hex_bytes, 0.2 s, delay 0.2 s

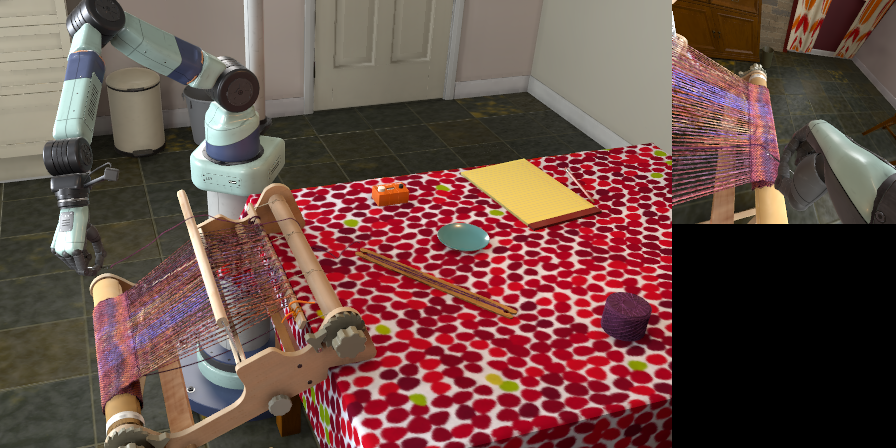R -453 922 1299, 35 93 8, -23 17 -96, 0, tips 17 38 106, 19 51 108, 7 45 64, -10 41 58, -22 41 52. Camera 1731, 2 52 85, 100 -3 0

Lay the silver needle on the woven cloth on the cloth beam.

8BC9498E0800800800FFF800800800800800800800800800800800800800800800
